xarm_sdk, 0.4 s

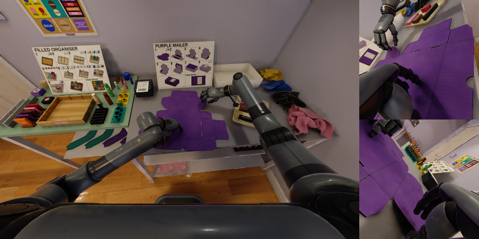R 699 -175 39, 32 29 -90, 3 95 32, 31, tips 17 23 123, 26 70 124, 6 71 124, -15 71 121. L 458 36 17, 1 0 -100, -68 74 -1, 57, tips 17 4 123, 28 -96 125, 6 -44 75, -13 -41 67. Base. Head 0 53. Camera 122 1 591, 61 0 -79, 0 -100 0
right.set_servo_cartesian([699.1, -175.3, 39.1, 160.4, 17.2, 172.2])
right.set_gripper_position(271)
right.move_thumb(17.1, 23.4, 123.4)
right.move_index(25.6, 70.0, 124.5)
right.move_middle(5.6, 71.0, 124.4)
right.move_ring(-14.7, 71.0, 121.4)
left.set_servo_cartesian([457.8, 36.4, 17.3, -179.5, 0.4, -137.5])
left.set_gripper_position(505)
left.move_thumb(16.8, 3.6, 123.0)
left.move_index(28.1, -96.0, 125.0)
left.move_middle(5.6, -43.9, 74.8)
left.move_ring(-13.1, -40.6, 67.1)
base.move(0.0, 0.0, 0.0)
head.move(0.0, 52.7)

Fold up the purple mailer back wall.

right.set_servo_cartesian([702.3, -151.4, 32.2, 163.3, 17.1, 173.1])
right.set_gripper_position(276)
right.move_thumb(17.1, 22.8, 123.7)
right.move_index(25.7, 70.3, 124.7)
right.move_middle(5.6, 70.9, 124.6)
right.move_ring(-15.0, 70.4, 121.5)
left.set_servo_cartesian([457.4, 36.9, 5.3, -179.9, 0.4, -137.4])
left.set_gripper_position(373)
left.move_thumb(18.7, -2.5, 123.9)
left.move_index(28.0, -97.8, 125.2)
left.move_middle(5.6, -43.9, 74.9)
left.move_ring(-13.2, -40.6, 67.2)
base.move(-0.1, 0.0, 0.0)
